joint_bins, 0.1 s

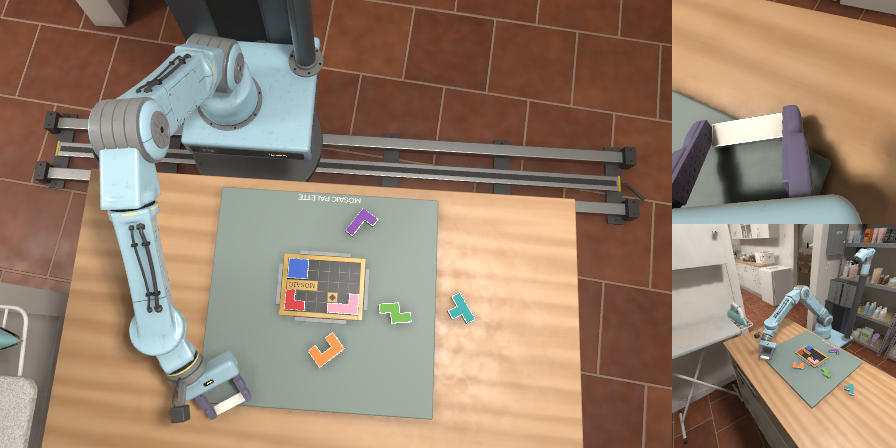R joints 6 39 13 84 -109 -21 -83, 773 104 32, 71 43 -56, 52 -85 1, 58. Torso joints 323. Base. Camera 633 323 1028, -22 -2 -98, -8 100 -1

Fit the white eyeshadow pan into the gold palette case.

127 127 127 128 127 127 130 166 128 128 128 128
